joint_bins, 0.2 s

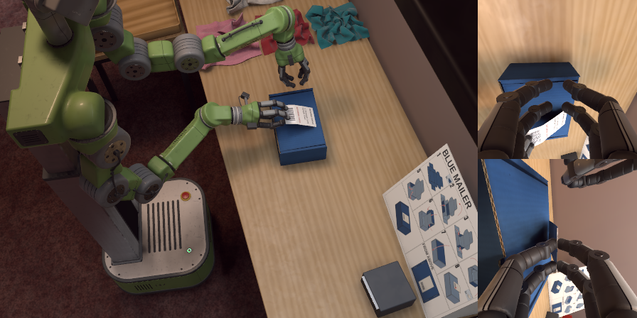R joints -42 -19 40 76 -48 -53 78, 582 48 893, 97 4 -24, 24 1 97, 0, tips 19 -5 147, 18 6 147, -18 4 147, -18 -8 146. L joints 3 17 54 40 57 -126 -134, 642 176 903, 17 -20 -96, 99 3 17, 13, tips 18 15 147, 18 -15 147, -18 -15 147, -18 15 147. Torso joints 667. Base. Camera 455 -977 2398, -2 50 -86, 99 -11 -9

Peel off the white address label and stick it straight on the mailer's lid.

129 129 127 126 129 130 128 0 128 128 128 128 128 128 128 128 128 128 128 128 122 134 124 123 123 128 132 28 128 128 128 128 128 128 128 128 128 128 128 128 128 128 128 128
